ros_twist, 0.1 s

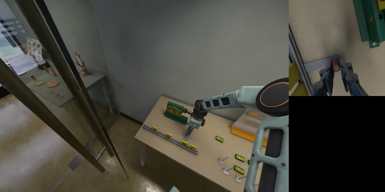R 479 253 850, 0 0 -100, 96 28 0, 16. Base. Camera -23 194 1575, 50 52 -69, 72 -70 0

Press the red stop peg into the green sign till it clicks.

twist: {linear: {x: 0.000, y: 0.000, z: 0.000}, angular: {x: 0.00, y: 0.00, z: 0.00}}
gripper: {position: 0.000}
cmd_vel: {linear: {x: 0.000, y: 0.000}, angular: {z: 0.00}}
